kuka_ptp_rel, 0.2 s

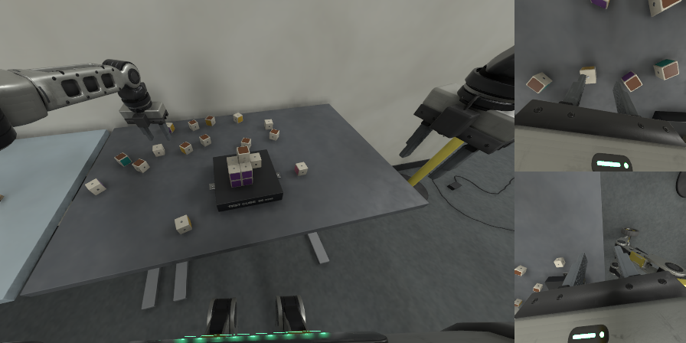R joints 123 78 -107 122 104 -99 -66, 339 -325 1011, 0 0 -100, -94 -34 0, 51. L joints 93 32 -110 47 102 -72 15, 616 324 876, 11 2 -99, 2 -100 -2, 50. Torso joints 374. Base. Head -2 49. Camera 118 -2 1245, 66 -2 -75, -3 -100 0

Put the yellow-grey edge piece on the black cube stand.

L: PTP_REL {A1 -1.13, A2 -0.12, A3 0.86, A4 -4.66, A5 -0.08, A6 0.35, A7 8.97}
